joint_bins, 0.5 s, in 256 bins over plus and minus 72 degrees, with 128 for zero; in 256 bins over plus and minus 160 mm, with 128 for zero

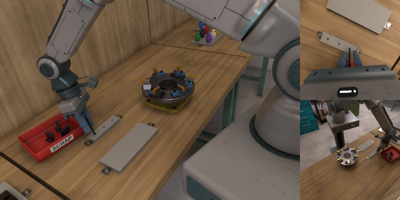R joints -18 58 12 81 -15 55 -9, 563 231 47, -18 -12 -98, -69 72 4, 20. Torso joints 580. Base. Camera -51 444 525, 66 -51 -55, -66 -75 -10

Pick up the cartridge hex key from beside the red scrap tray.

128 125 129 128 129 131 128 0 128 128 128 128
